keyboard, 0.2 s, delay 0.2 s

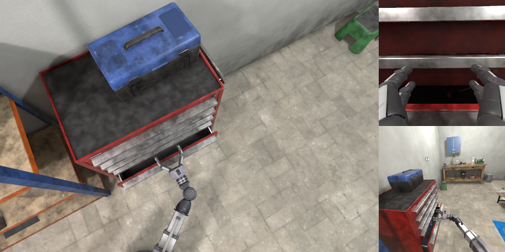R -120 1305 285, -48 -10 87, 87 -1 49, 116, tips 18 -67 147, 18 66 147, -18 66 147, -18 -66 147. Camera 1547, 0 95 32, 100 0 0

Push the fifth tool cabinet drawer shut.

> d16 f3 s31 k1
